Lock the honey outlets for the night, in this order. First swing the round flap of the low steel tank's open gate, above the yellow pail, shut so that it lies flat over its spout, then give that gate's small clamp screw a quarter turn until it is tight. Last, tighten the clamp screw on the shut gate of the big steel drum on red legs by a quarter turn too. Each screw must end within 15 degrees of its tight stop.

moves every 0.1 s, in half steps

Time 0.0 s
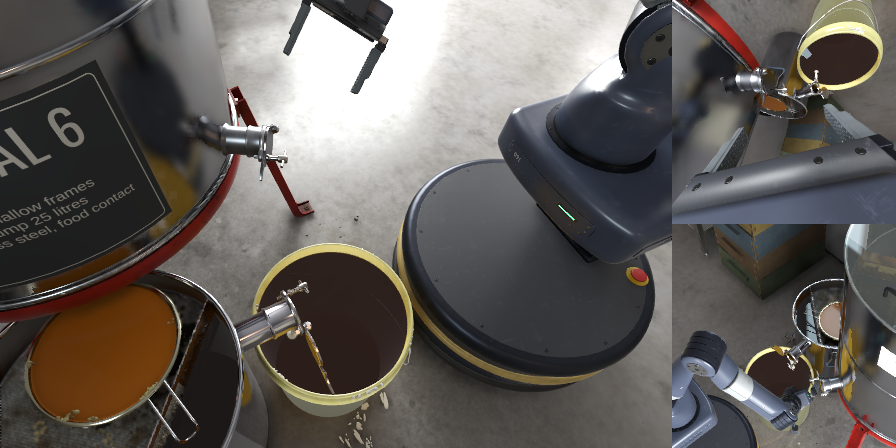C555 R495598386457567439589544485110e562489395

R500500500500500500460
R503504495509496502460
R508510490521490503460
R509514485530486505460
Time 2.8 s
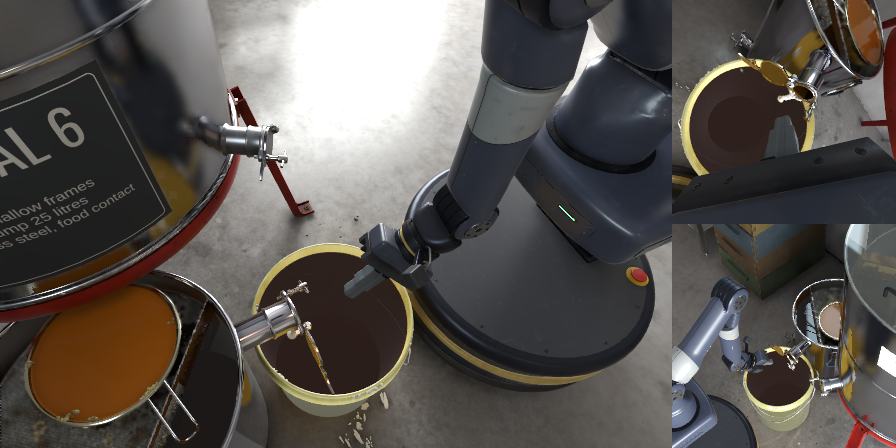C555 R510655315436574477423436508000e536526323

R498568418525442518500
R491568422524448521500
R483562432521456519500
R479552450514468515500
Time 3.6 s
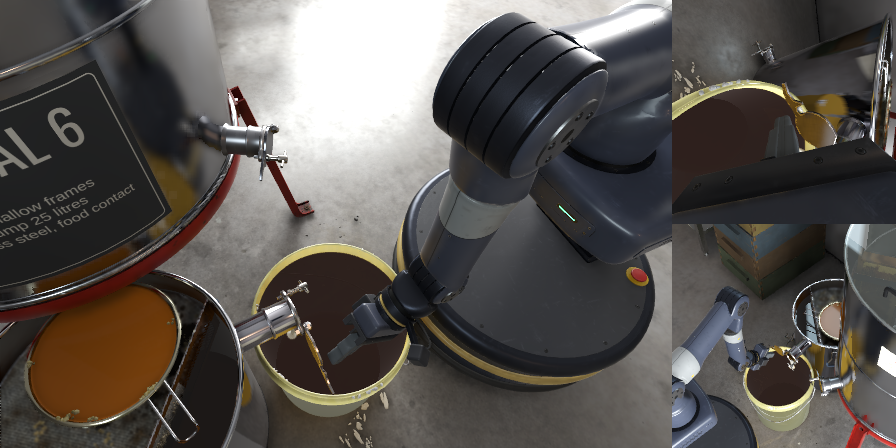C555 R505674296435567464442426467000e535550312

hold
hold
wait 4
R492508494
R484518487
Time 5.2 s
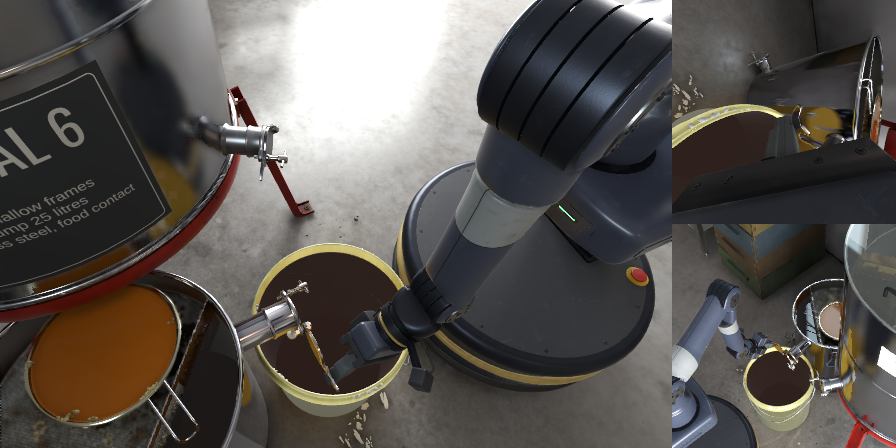C555 R504665286436568465441427467000e541542307

R494414493
R486416510
R478420528
R472428542
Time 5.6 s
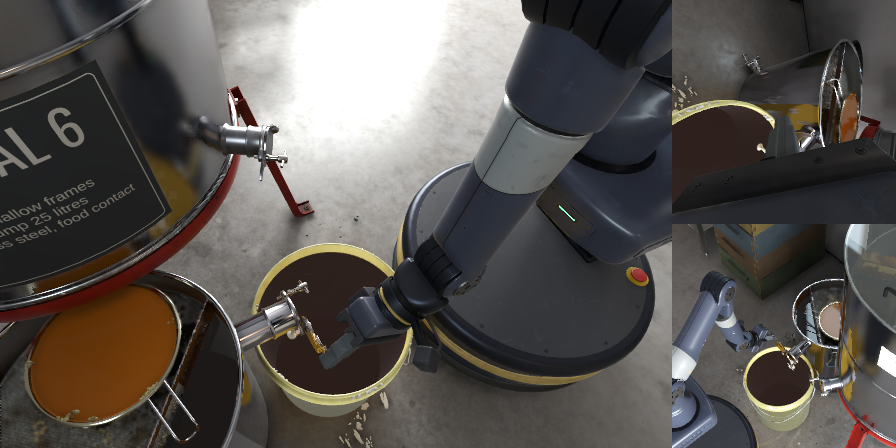C555 R501649289436568464441426467000e543526313

R464442554
R458456562
R452472564
R449486567
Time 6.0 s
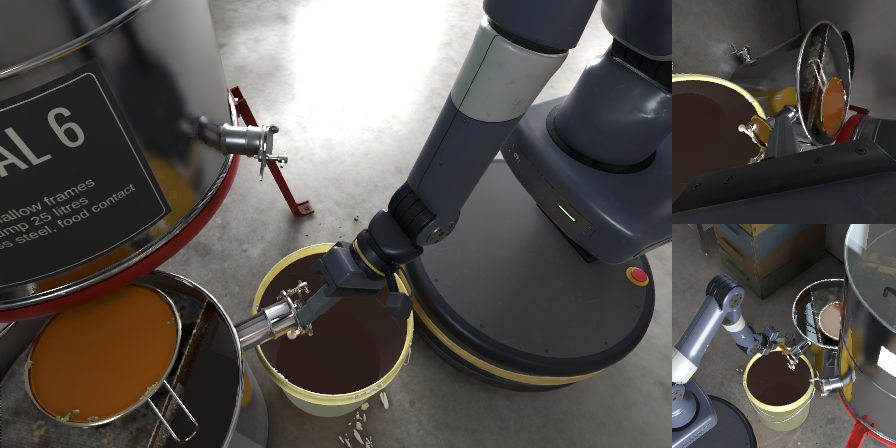C555 R491641302435567464441426467000e539517327

R453506568
R458520569
R464534563
R471544555
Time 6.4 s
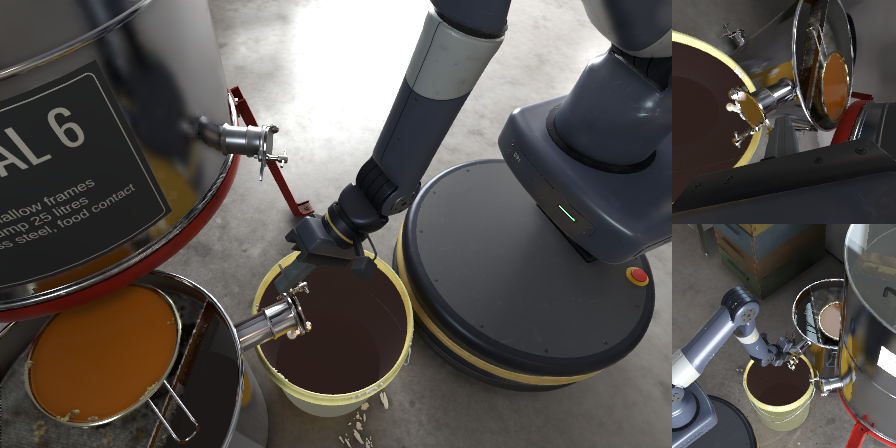C555 R482646316435567464442426467000e531521340

R478548545
R484544535
R489538523
R494532516
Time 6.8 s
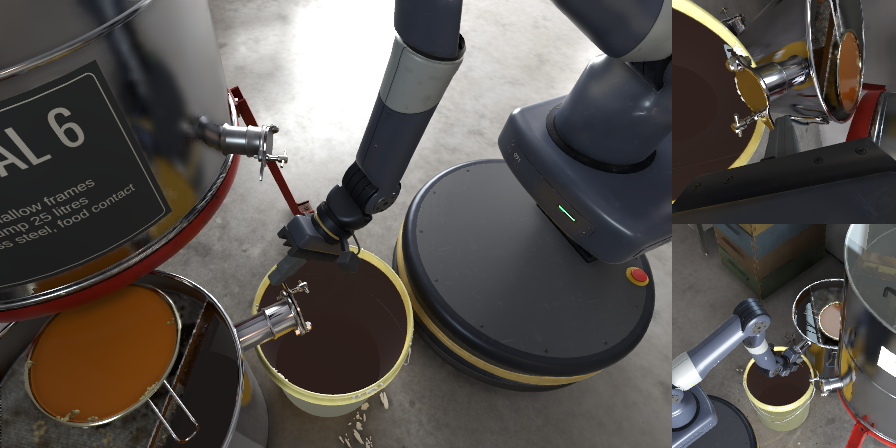C555 R478656323435567464442426467000e524531346

R497526511
R498522509
R500518506
R501514504
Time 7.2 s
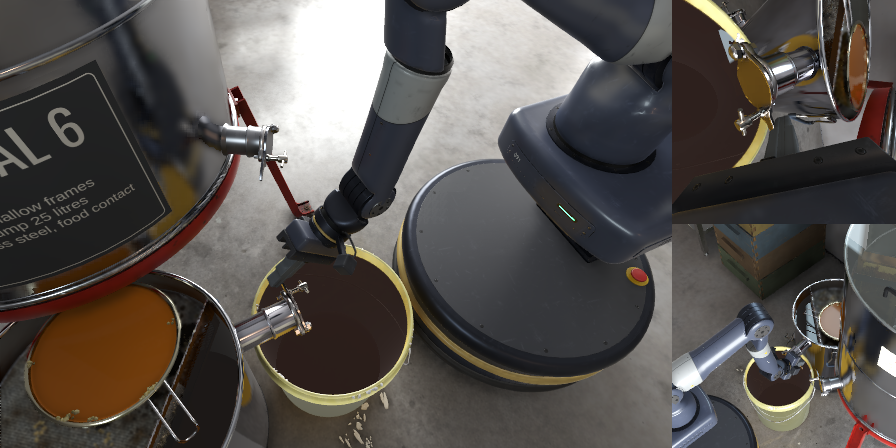C555 R477660324435567464442426467000e522536347

R502510501500500498500
hold
hold
R512496505500502500500
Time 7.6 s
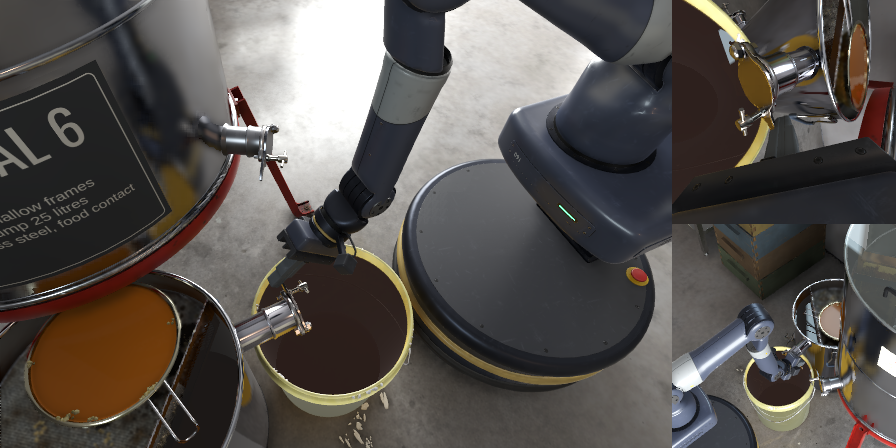C555 R477660324435567463442425468000e522536348

R521482511496508501538
R537468515483520506500
R548464517470534512500
R547468513459540517500
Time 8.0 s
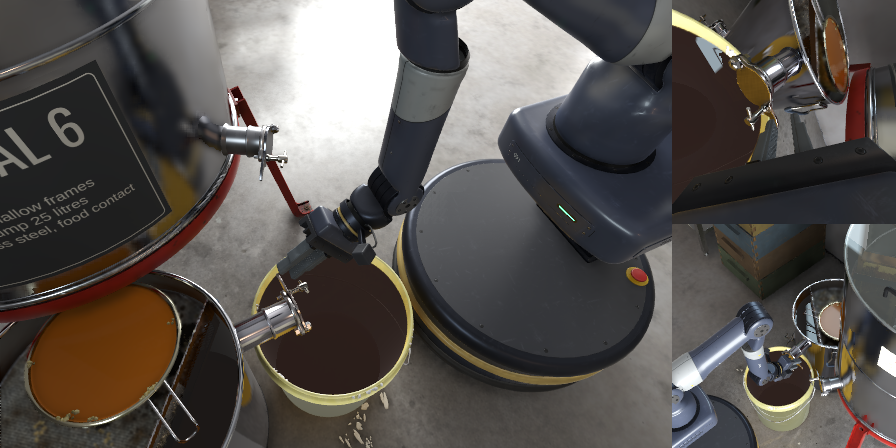C555 R484654327424556466443418492026e522536346

R541476508453542516500
R544488503445542512500
R545500499440540509500
R537520493438534507500
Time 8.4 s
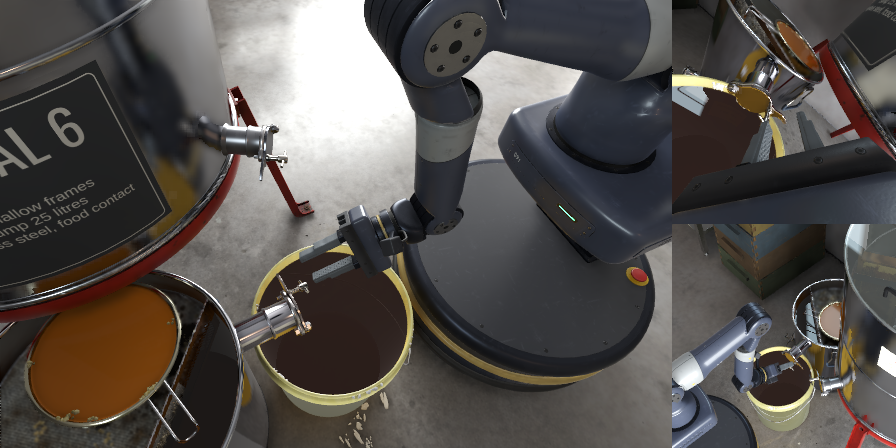C555 R494653327411536472455421542038e522548337

R526536489441526505500
R510538489455518501500
R496532493471510501500
R495520495485504500500
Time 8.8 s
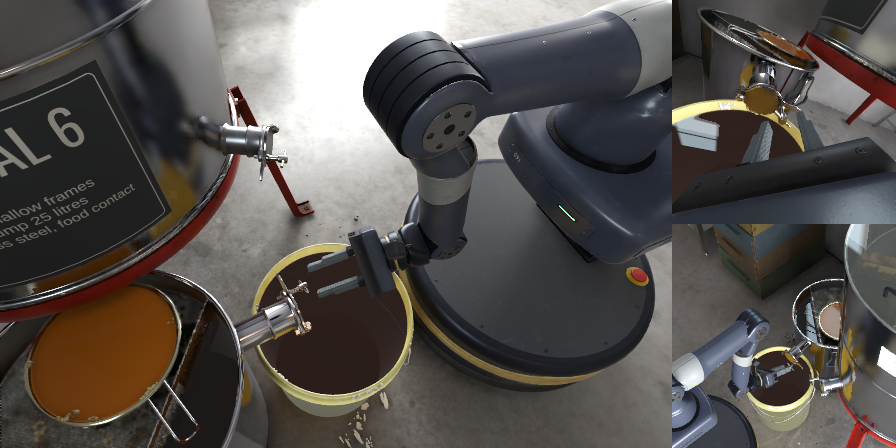C555 R495660325408527473462437567038e523564330

hold
hold
hold
R486506495498498499500
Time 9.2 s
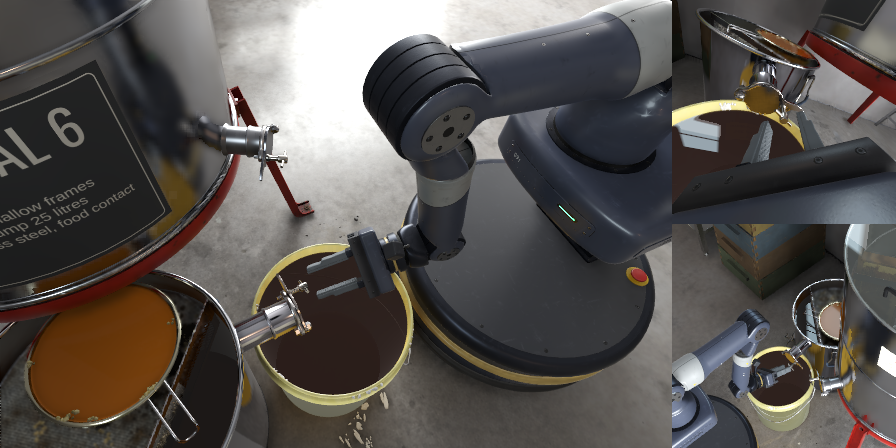C555 R495661325408527473461438568038e523565330

R471512491496498499500
R469512491496500499500
R476508494498500499462
R484504496
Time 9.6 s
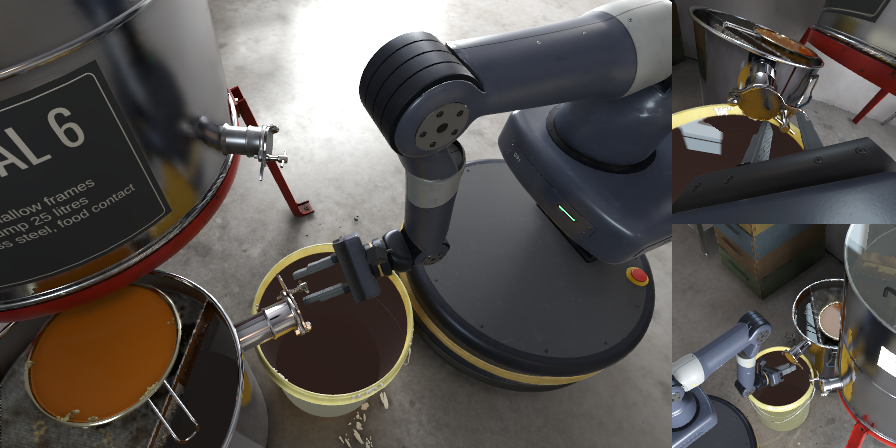C555 R489664323408527472461440570033e523565332

hold
R498500500
hold
hold
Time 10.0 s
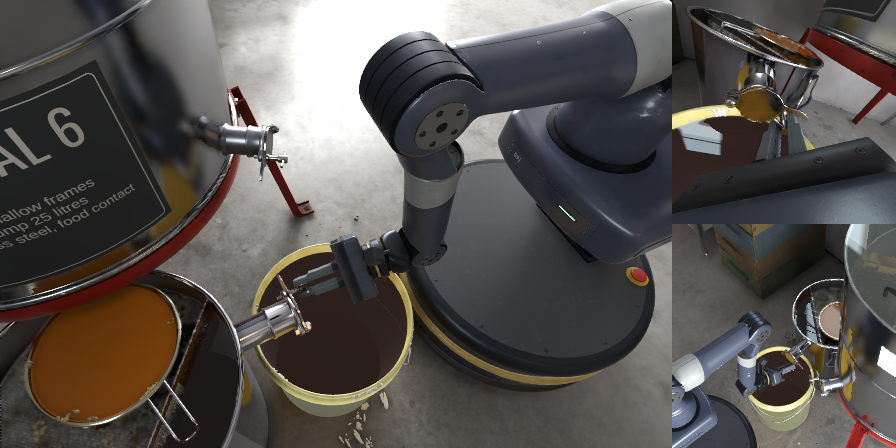C555 R488664323408527472461440570012e522565332

hold
hold
R502500500483498490500
R502500500466498480500
R501500498454498474500
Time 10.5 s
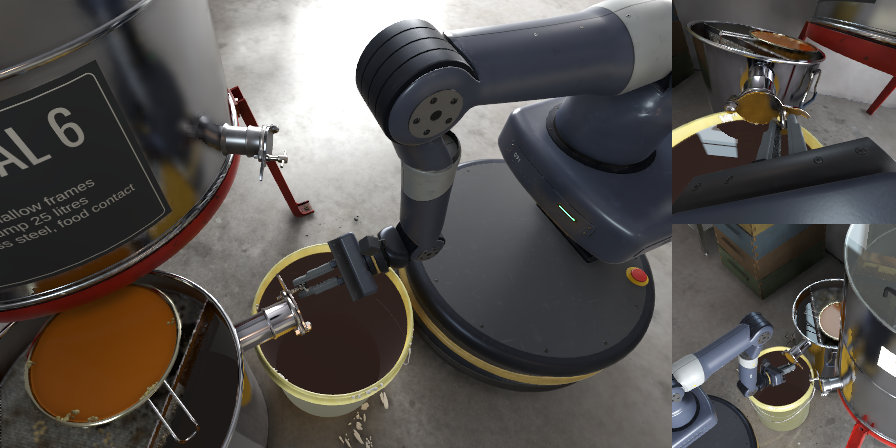C555 R488664323411530467456457579012e521564335

R503500497447498468500
R503500497437498464500
R503500497432498461500
R503500497428498459500
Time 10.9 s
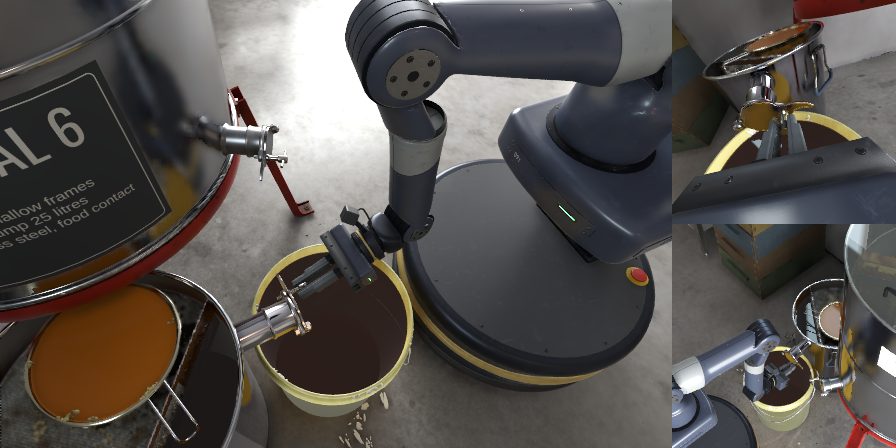C555 R488664323419534451452510587012e518561346

R503498495428498459500
R503498495428498459500
R503498495428498460500
R503498497433498463500
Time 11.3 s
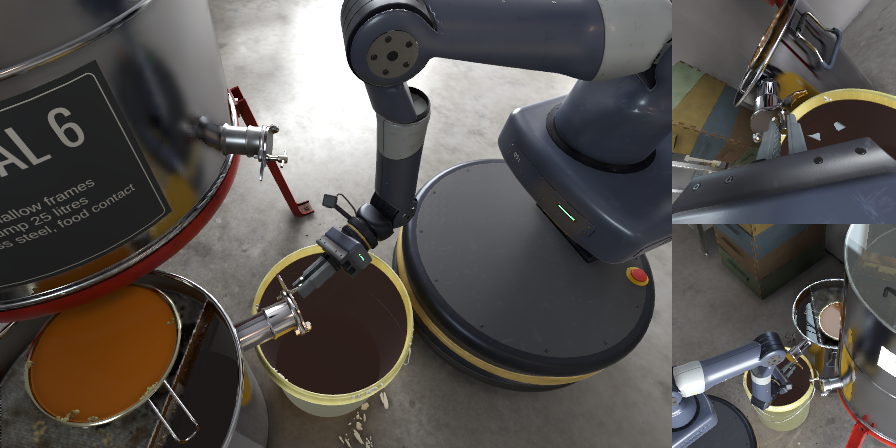C555 R489664322429526435463564567012e516564358

R501498498438500466500
R501498498445500471500
R501498498455500476500
R501498498471500483500
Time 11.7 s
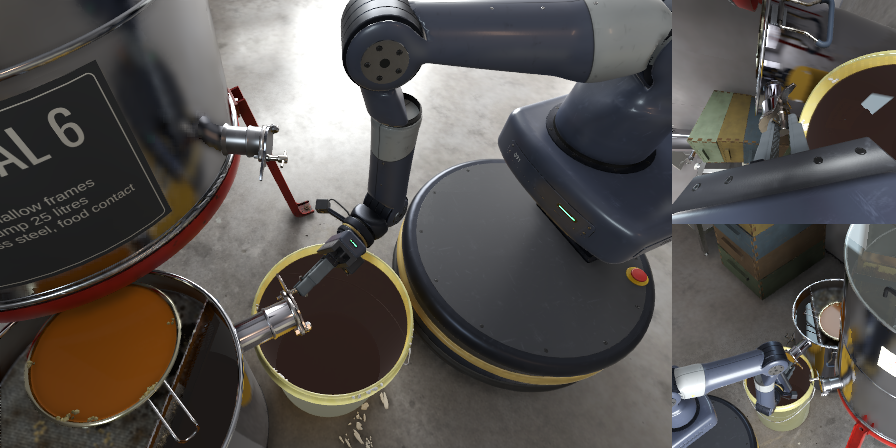C555 R489663322433516428475587543016e516570364

hold
hold
R501498498493500496521
hold
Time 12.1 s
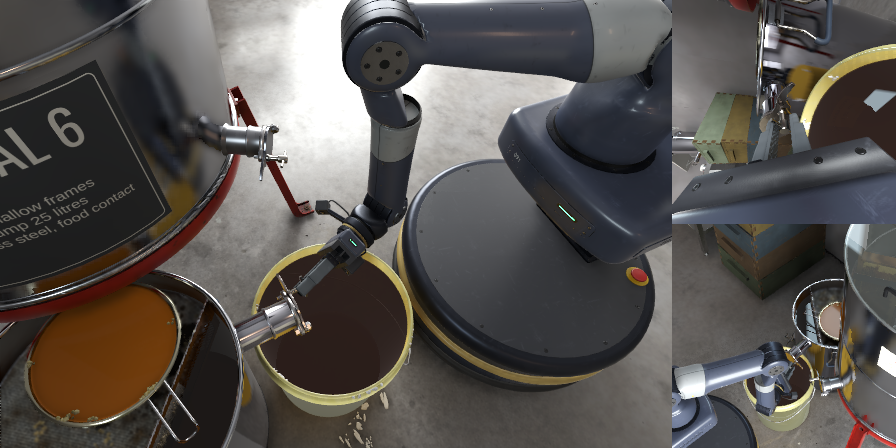C555 R489663322433516427477589540019e516570364

R500498500
hold
hold
hold
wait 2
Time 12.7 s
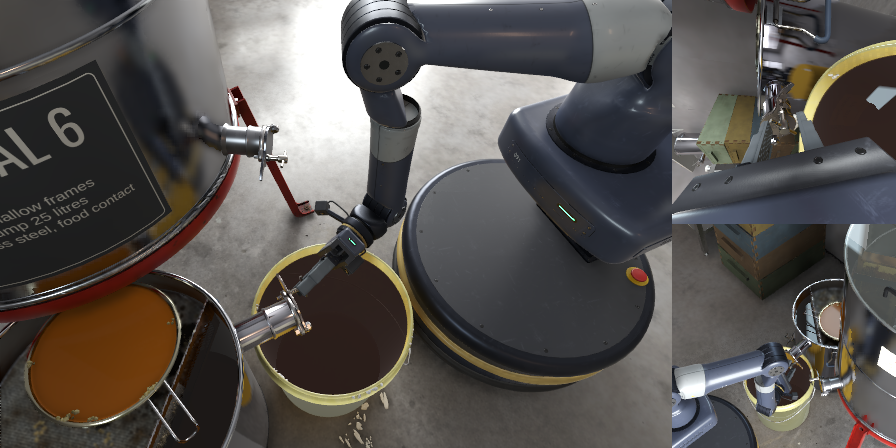C555 R489663322433515427479590538038e516571365

R503498503
R515496511
R526492520505502503500
R529486532520510514500
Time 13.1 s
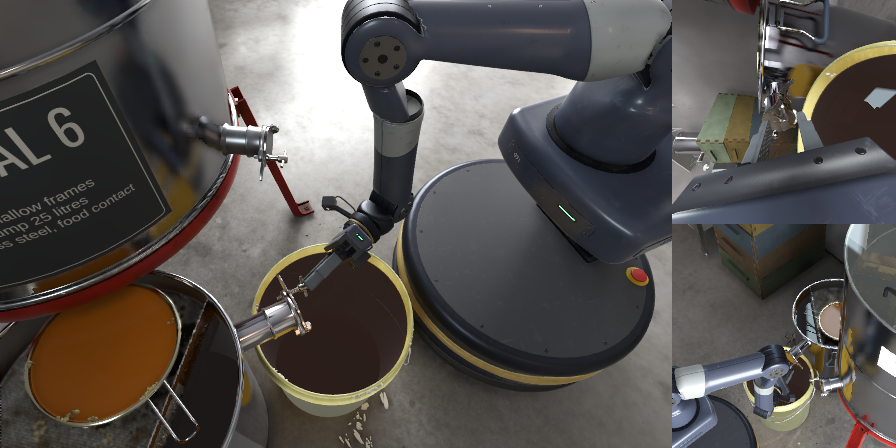C555 R493662325432516429478588541038e516570367

R527478541537516524500
R521472544546520527500
R513468544549522531500
R506466540551520530500
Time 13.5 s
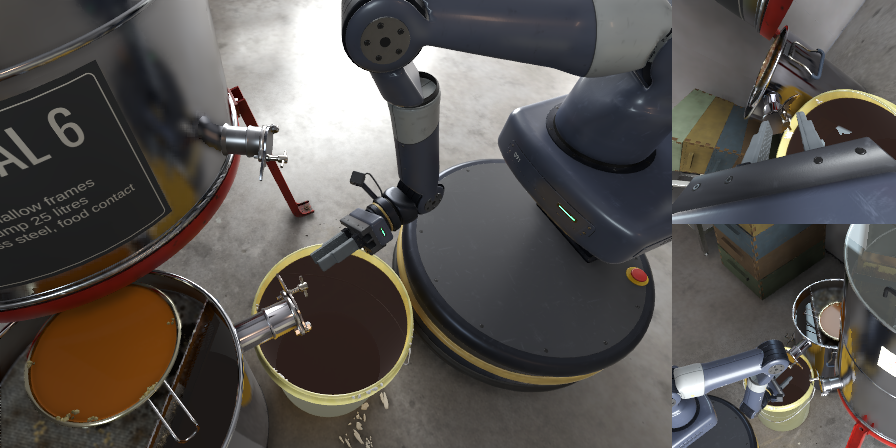C555 R497656334418521447470562572038e516565366

R502464539553520530500
R499464537555520529500
R497464536555520529500
R495464536556518527500
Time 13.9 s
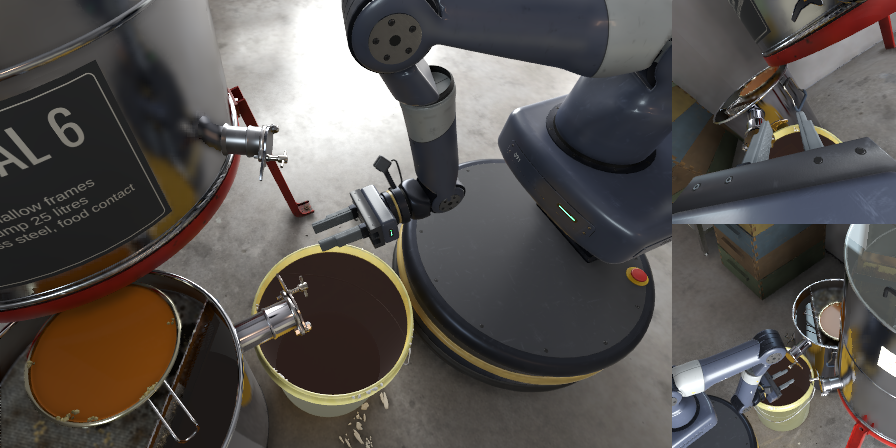C555 R496649343407520469473521594038e516560359

R495464536558518526500
R495462536560518526500
R493462537562516524500
R491460537565516521500
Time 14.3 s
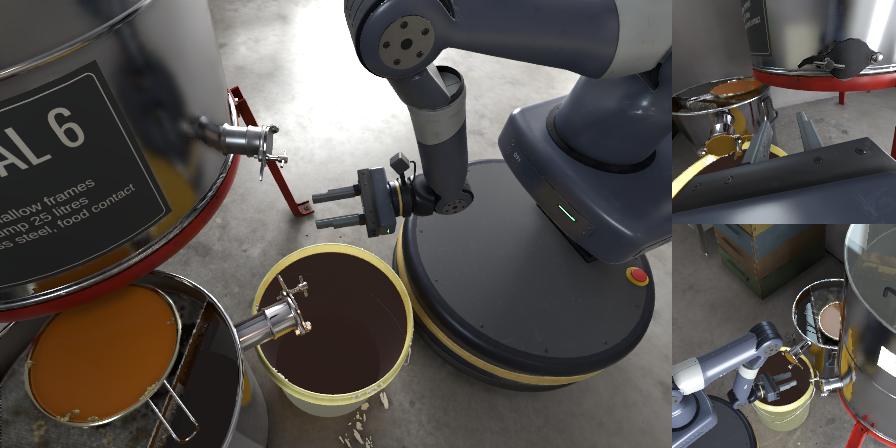C555 R495640351401512488485472595038e517557352

R491458537567514518500
R489456538568512516500
R486454541569512513500
R479454540566510510500
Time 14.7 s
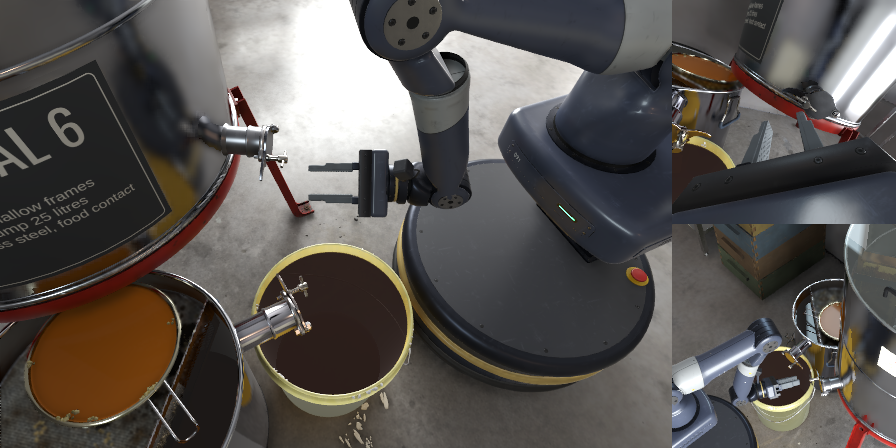C555 R492631359400503502499427569038e517551353

R473458540562508507500
R471468530542506504500
R473480517523504502500
R485492506
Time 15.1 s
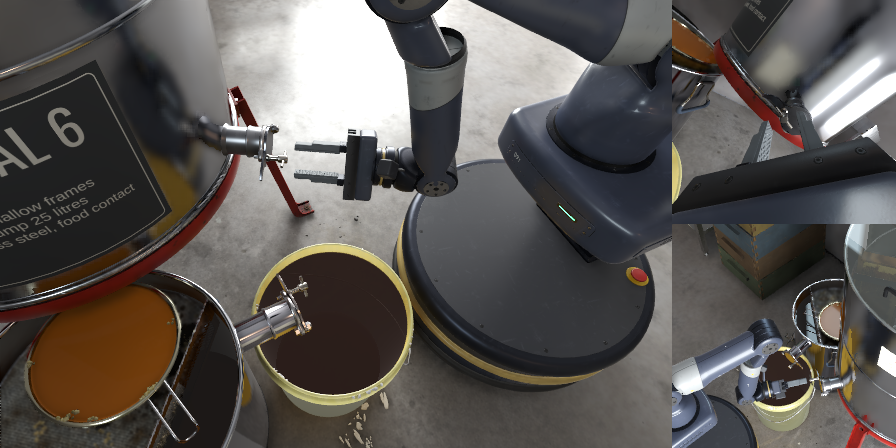C555 R486625364400500506503411546038e518545358

hold
R500500500500500500500
hold
R498500500
R486500503498498500500
R472500505496498499500
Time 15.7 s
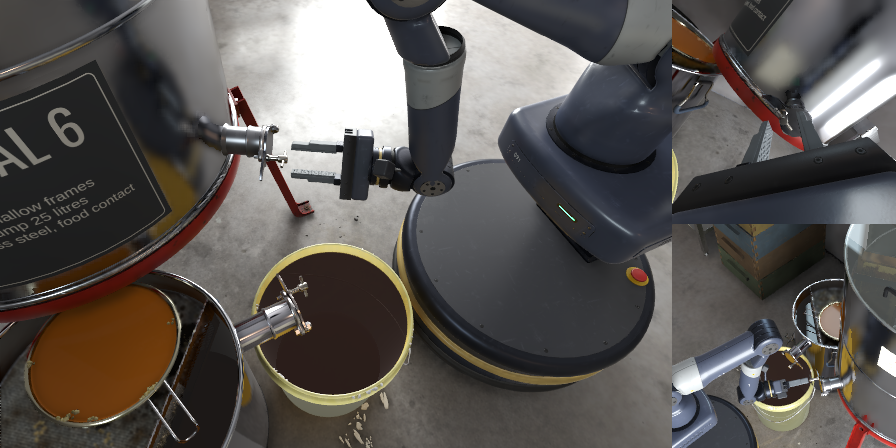C555 R484625365400500506503411546038e518544360

R470500503
R474500503498500500463
R484500502
R494500501
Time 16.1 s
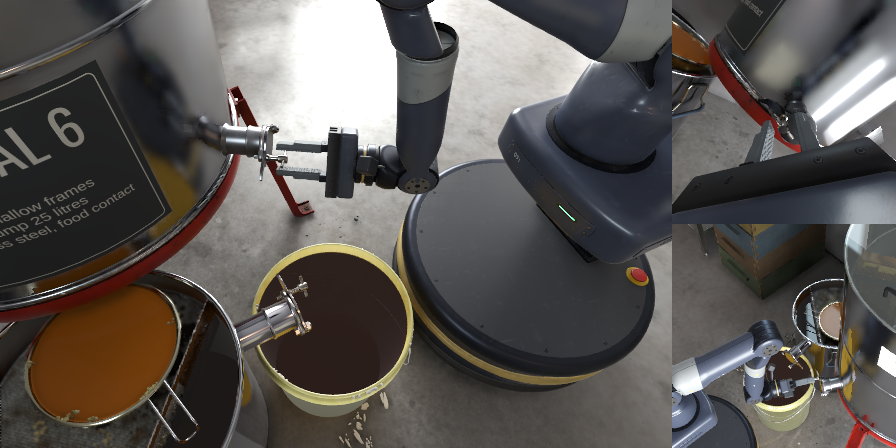C555 R478625365400500506503412548028e518542361

hold
hold
hold
hold
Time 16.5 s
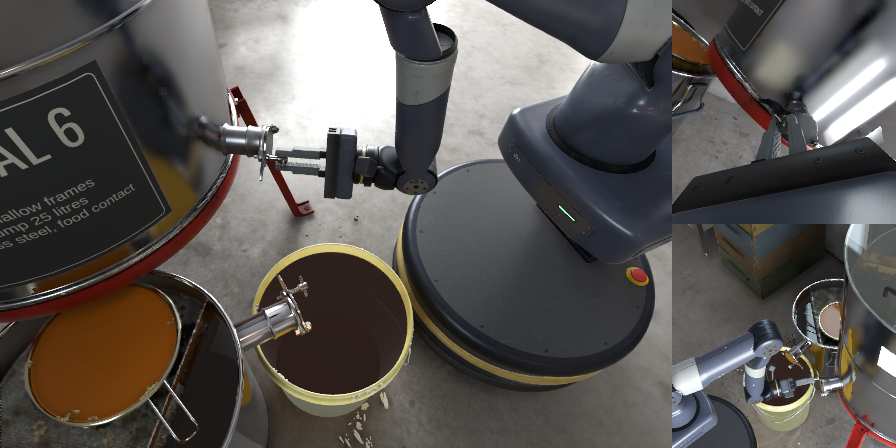C555 R478626365400500506503412548013e518543361

hold
R500498502477500500500
R500498502453500502500
R500498502435500502500
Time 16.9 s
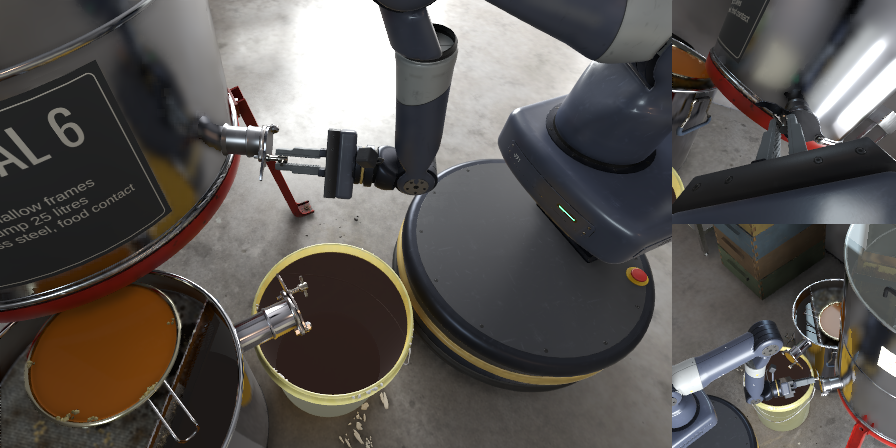C555 R478626365400499506504422562013e518543361

R500498502422500503500
R500498502412500504500
R500498502406500503500
R500498502402500504500
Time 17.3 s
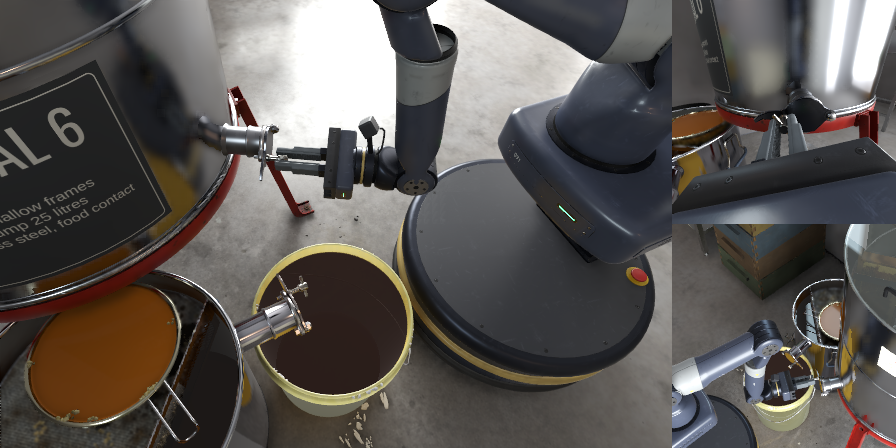C555 R478626365400500506506482598013e518543361

R500496502402498504500
R500496502406498505500
R500496502412500504500
R500496502423500505500
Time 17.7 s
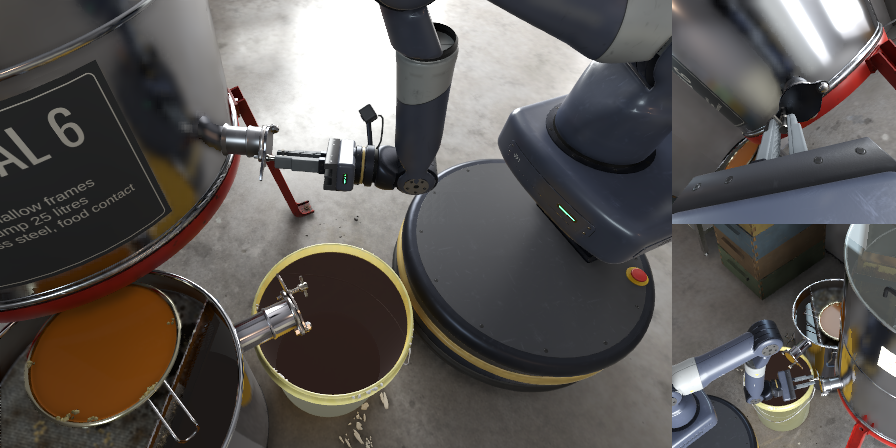C555 R478626365400500506505545589013e518543361

R500496502437500504500
R500496502461500502500
hold
hold
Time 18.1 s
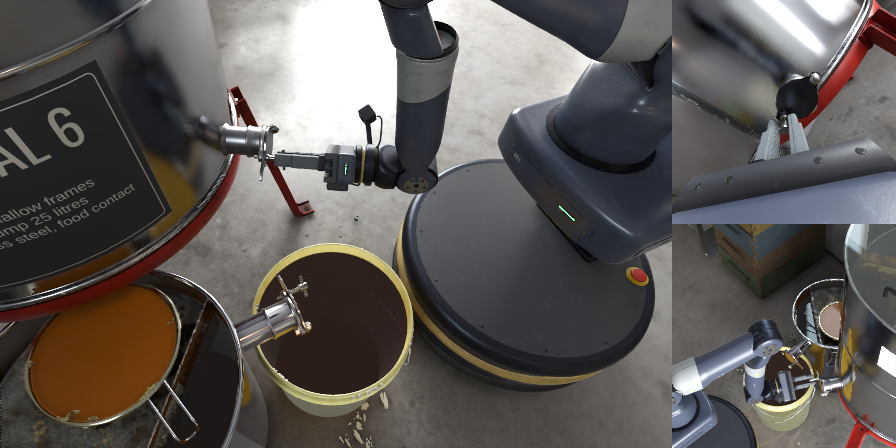C555 R478625365400501506505560580015e518542361

R500498502490500502523
hold
hold
R502500500
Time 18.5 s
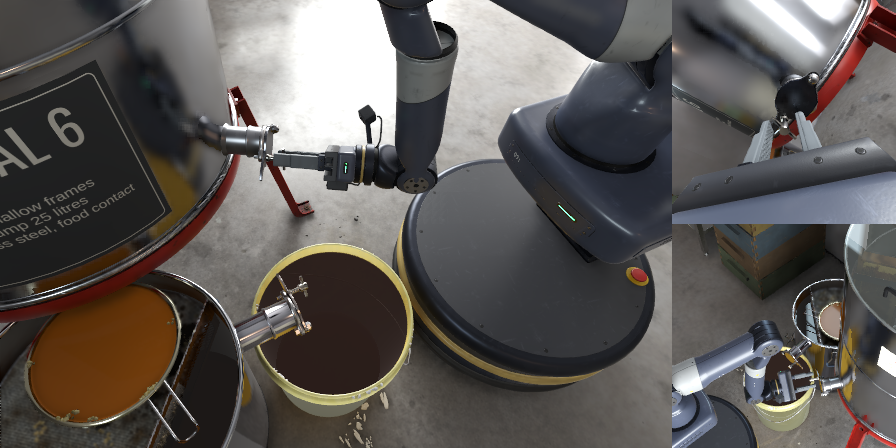C555 R478625365400500506504563577038e518542361

hold
hold
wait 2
R504498501
R520496499
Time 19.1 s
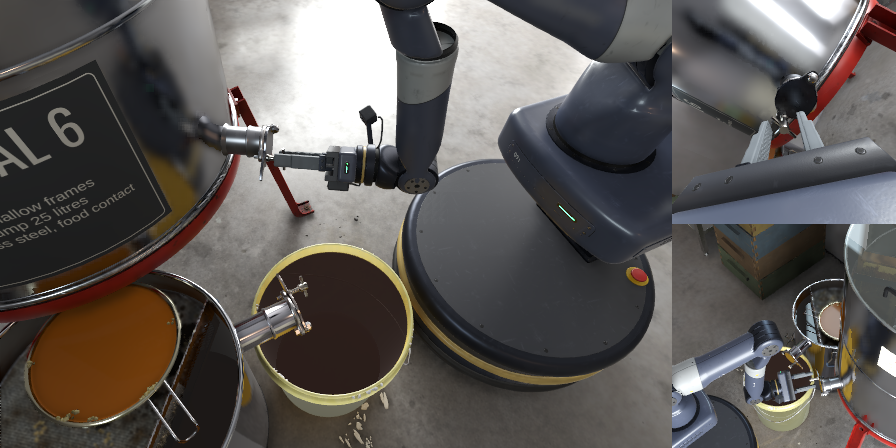C555 R479625365400500505504564577038e518543361

R539496498500500498540
R559490497499500488540
R573480496498500478536
R571470496497500466500
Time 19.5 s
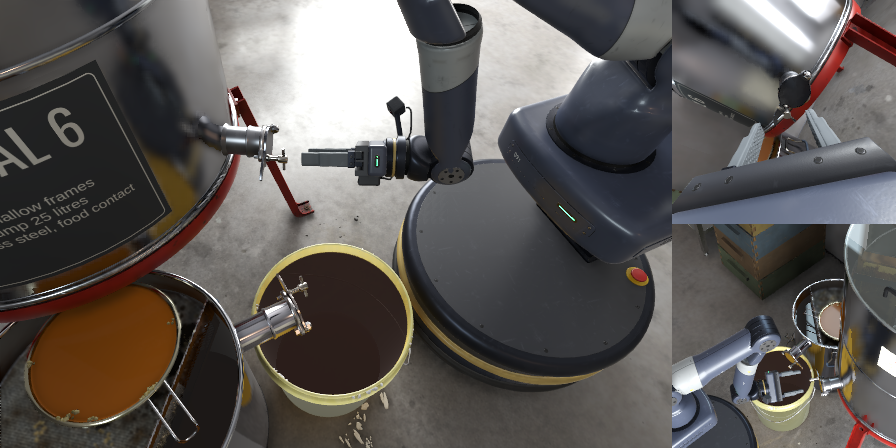C555 R492623364401512505512563576067e519538359

R559464497497500457500
R545456499498500453500
R532450498497500455500
R522454498497500466500
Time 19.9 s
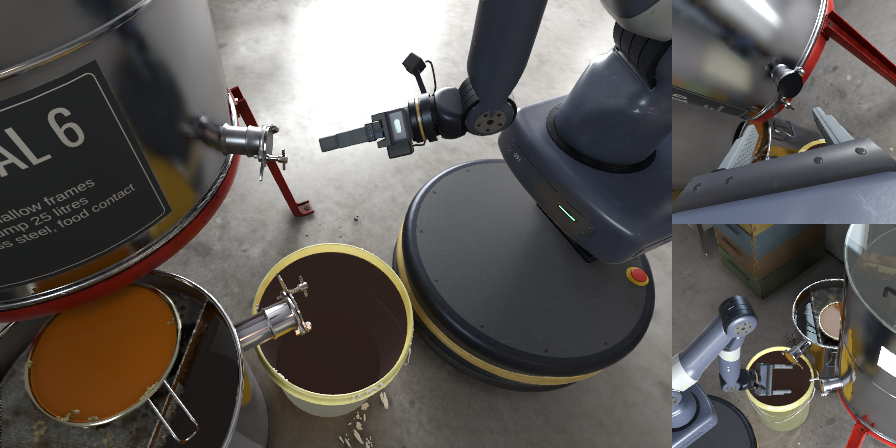C555 R501613364410543505532558575081e535508360

R513464501498500478500
R504480501499500488500
hold
hold
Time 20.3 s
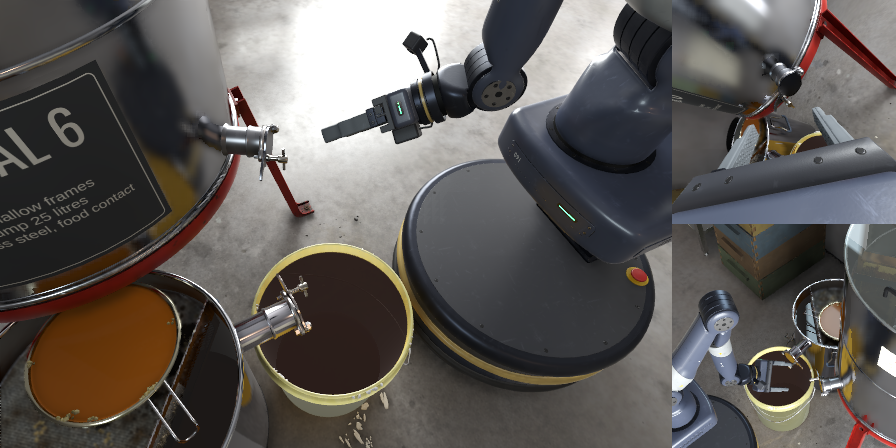C555 R502609364414550505536555575081e547495361

hold
hold
hold
hold
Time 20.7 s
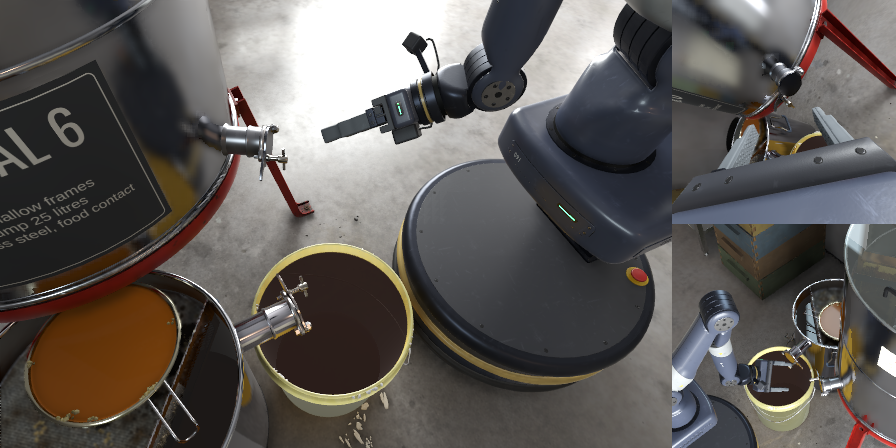C555 R502609364414550505536555575081e547495361

R500500500
hold
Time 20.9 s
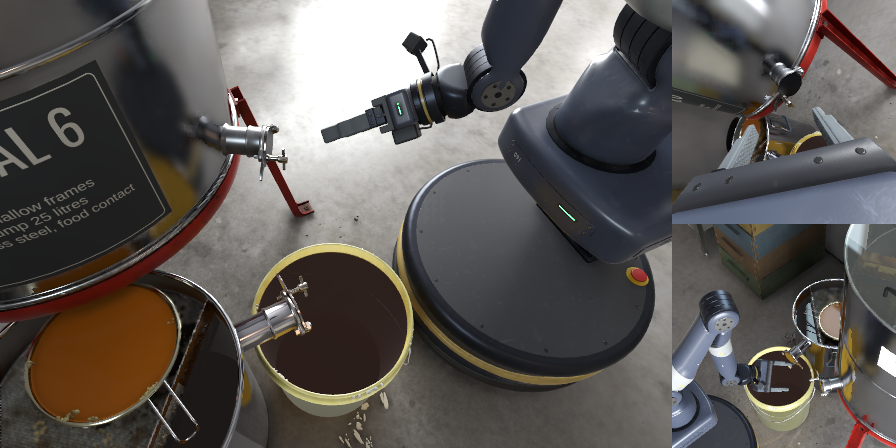C555 R502609364414550505536555575081e547495361

hold
hold
hold
hold
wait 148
done
